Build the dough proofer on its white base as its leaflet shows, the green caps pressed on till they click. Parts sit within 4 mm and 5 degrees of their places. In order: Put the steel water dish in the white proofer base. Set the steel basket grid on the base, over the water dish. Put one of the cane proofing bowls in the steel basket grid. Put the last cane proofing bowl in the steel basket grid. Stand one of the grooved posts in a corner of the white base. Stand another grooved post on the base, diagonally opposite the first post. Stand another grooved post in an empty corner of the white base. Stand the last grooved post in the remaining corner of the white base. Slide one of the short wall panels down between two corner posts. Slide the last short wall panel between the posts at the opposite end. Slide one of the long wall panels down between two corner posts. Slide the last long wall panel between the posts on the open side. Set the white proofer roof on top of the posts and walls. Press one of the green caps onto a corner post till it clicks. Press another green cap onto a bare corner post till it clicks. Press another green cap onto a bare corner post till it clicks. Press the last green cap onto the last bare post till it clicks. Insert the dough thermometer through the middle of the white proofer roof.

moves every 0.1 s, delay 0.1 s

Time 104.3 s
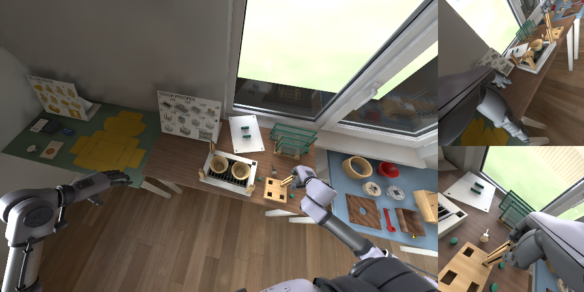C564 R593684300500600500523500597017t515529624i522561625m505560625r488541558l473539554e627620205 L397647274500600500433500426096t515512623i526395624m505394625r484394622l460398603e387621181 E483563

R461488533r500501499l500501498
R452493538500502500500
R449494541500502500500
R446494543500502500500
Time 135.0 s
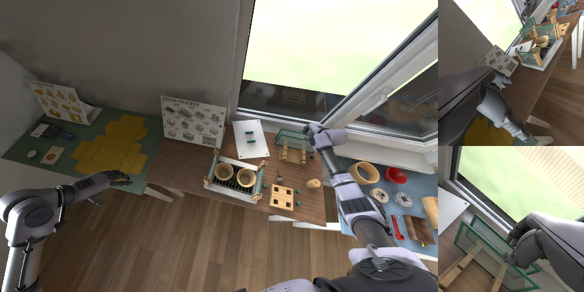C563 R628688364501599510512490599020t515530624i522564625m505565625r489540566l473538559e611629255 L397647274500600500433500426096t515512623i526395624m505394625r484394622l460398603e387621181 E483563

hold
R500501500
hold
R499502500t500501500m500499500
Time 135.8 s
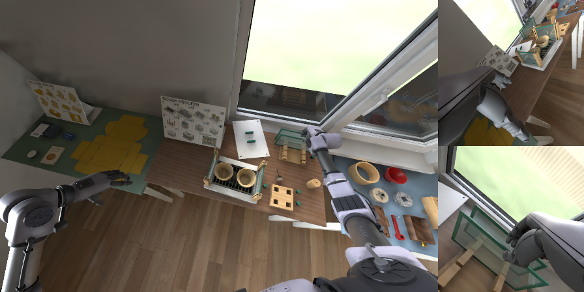C564 R628696363502599510513490599015t515532624i522562625m505562625r489540566l473538559e607632257 L397647274500600500433500426096t515512623i526395624m505394625r484394622l460398603e387621181 E483563

R500513499t500503500i500496500m500496500
R500508500t500503500i500496500m500496500
R500504500t500503500i500496500m500496500
Rt500503500i500496500m500496500
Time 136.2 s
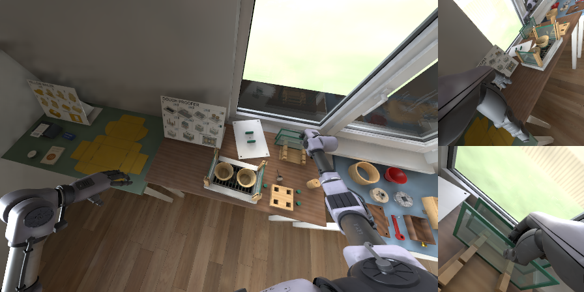C564 R628702363502599510513490599006t515536624i521557625m505557625r489540566l473538559e604633260 L397647274500600500433500426096t515512623i526395624m505394625r484394622l460398603e387621181 E483563

Rt500504500i500496500m500495500
Rt500506498i500497499m500497499
Rt503523490i499489495m500490494r500500498l500500498
Rt505538478i498481490m500484489r500500497
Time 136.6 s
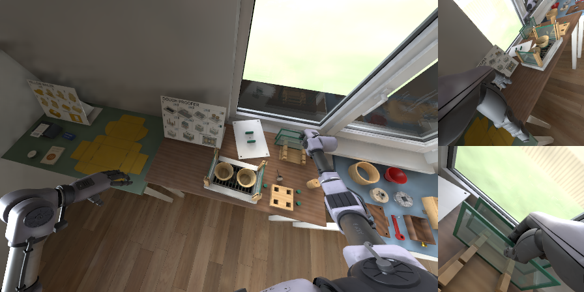C564 R628702363502599510513490599000t515538624i521555625m505553625r489540566l473538559e603633260 L397647274500600500433500426096t515512623i526395624m505394625r484394622l460398603e387621181 E483563

R500500500t506541474i498478488m500481487l500500497
R500500499i498477488m500480487r500500497
Rt507539475r500500497l500500498
Rl500500498
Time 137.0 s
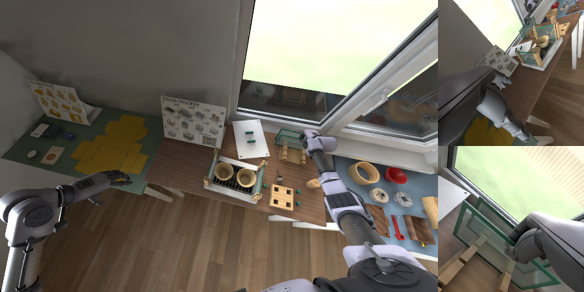C564 R628703363502599510513490599000t515541623i521554625m505552624r489541562l473538556e603633260 L397647274500600500433500426096t515512623i526395624m505394625r484394622l460398603e387621181 E483563

Rr500500497l500500498
hold
R500491500r500501497l500501498
R500475500
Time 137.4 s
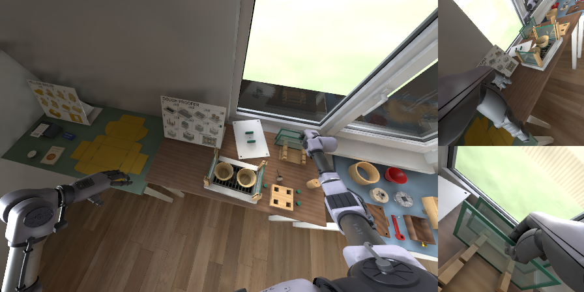C564 R628702363502599510513490599000t515541623i521554625m505552624r488541559l473538554e604633259 L397647274500600500433500426096t515512623i526395624m505394625r484394622l460398603e387621181 E483563

R495460498
R484451494r500501499l500501498
R469451488
R457455483500501501500
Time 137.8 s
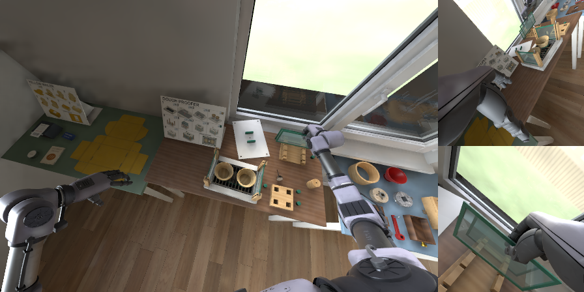C564 R624686361502599511513489599000t515541623i521554625m505552624r488542557l473539552e612631253 L397647274500600500433500426096t515512623i526395624m505394625r484394622l460398603e387621181 E483563

R450459481
R449462480
R447460480
R448462480499501501500
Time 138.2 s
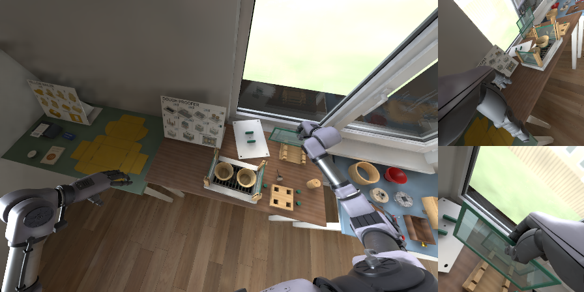C564 R604669353502599511515489598000t515541623i521554625m505552624r488542556l472539551e617629244 L397647274500600500433500426096t515512623i526395624m505394625r484394622l460398603e387621181 E483563

R447460480
R448461481
R448461480499500500500
R450462481
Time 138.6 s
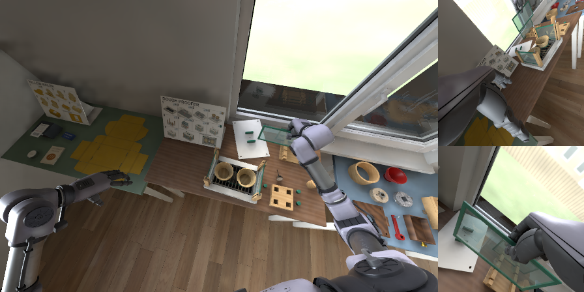C564 R583653345502599511516489598000t515541623i521554625m505552624r488542556l472539551e609636244 L397647274500600500433500426096t515512623i526395624m505394625r484394622l460398603e387621181 E483563

R458474484
R473495491
R486508495499500500500
R494506498
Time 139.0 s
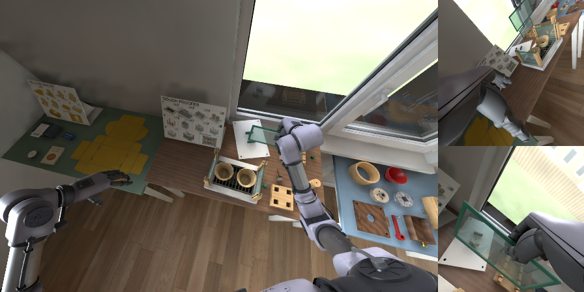C564 R568646339502599510516489598000t515541623i521554625m505552624r488542556l472539551e586647247 L397647274500600500432500426096t515512623i526395624m505394625r484394622l460398603e387621181 E483563

hold
R500500501
hold
B498503500
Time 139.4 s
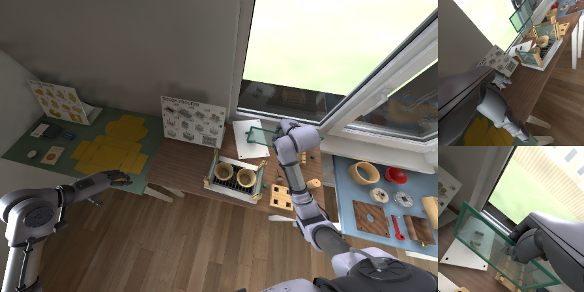C564 R567647339502599510516490598000t515541623i521554625m505552624r488542556l472539551e582648246 L397647274500600500433500426096t515512623i526395624m505394625r484394622l460398603e387621181 E483563

B493511500
R499500499 B485522500
B478534500
B472543500
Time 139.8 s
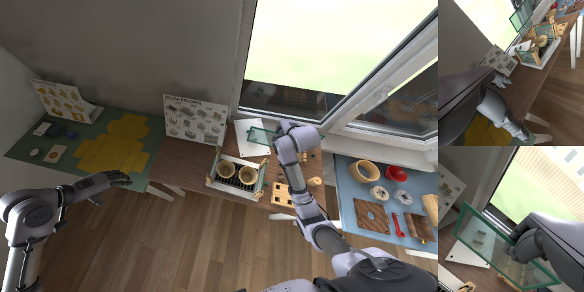C563 R567647339502599510516490598000t515541623i521554625m505552624r488542556l472539551e584648248 L397647274500600500432500426096t515512623i526395624m505394625r484394622l460398603e388621182 E483563

B467550500
B464553500
B464555500
B466552500
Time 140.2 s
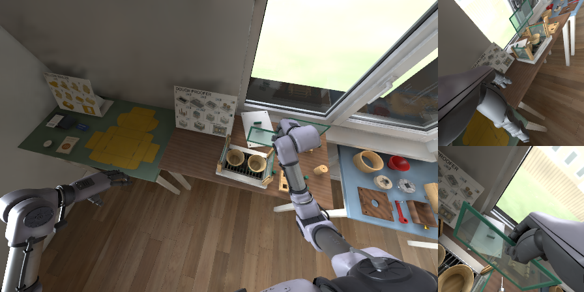C564 R567647339502599510516490598000t515541623i521554625m505552624r488542556l472539551e585648249 L397647274500600500432500426096t515512623i526395624m505394625r484394622l460398603e389621183 E483563

B470546500
B474539499
B480529499
B488518500
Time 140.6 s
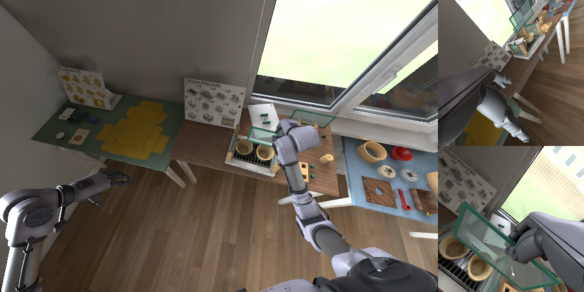C564 R567647339502599510516490598000t515541623i521554625m505552624r488542556l472539551e584648248 L397647274500600500433500426096t515512623i526395624m505394625r484394622l460398603e388621182 E483563

Rt508538476i498476487r500501499l500501500
hold
hold
hold
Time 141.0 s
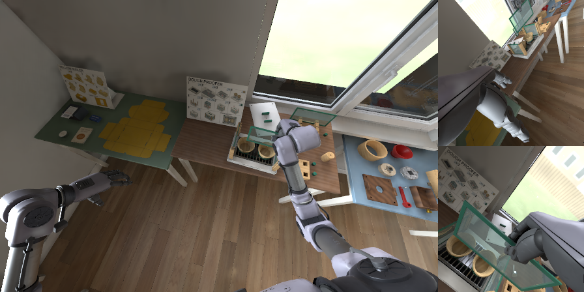C563 R567647339502599510516489598000t516541623i521554625m505552624r488543556l472540551e582648246 L397647274500600500433500426096t515512623i526395624m505394625r484394622l460398603e387621180 E483563

hold
hold
R491499496
R481500492
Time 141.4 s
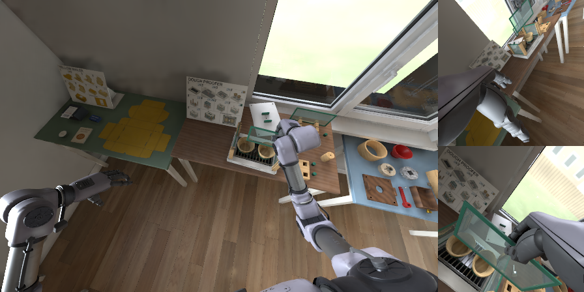C564 R567647339502599510516490598000t516541623i521554625m505552624r488543555l472540551e582648246 L397647274500600500433500426096t515512623i526395624m505394625r484394622l460398603e387621181 E483563

R466508486
R460517483
R468525486
R484527493
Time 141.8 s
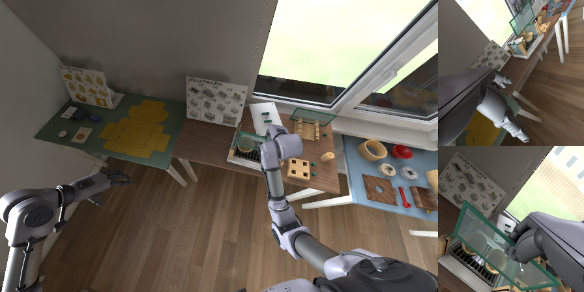C564 R554651333501599510516490598000t516541623i521554625m505552624r488543555l472540551e561652240 L397647274500600500432500426096t515512623i526395624m505394625r484394622l460398603e387621181 E483563

R496521498
R498512499
R499505500
hold
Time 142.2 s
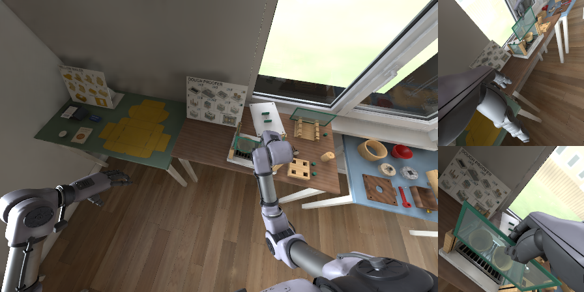C564 R551659332502599510516490598000t516541623i521554625m505552624r488543555l472540551e554653233 L397647274500600500433500426096t515512623i526395624m505394625r484394622l460398603e387621181 E483563

hold
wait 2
R500499501
R501499502
Rt506538477m500481488
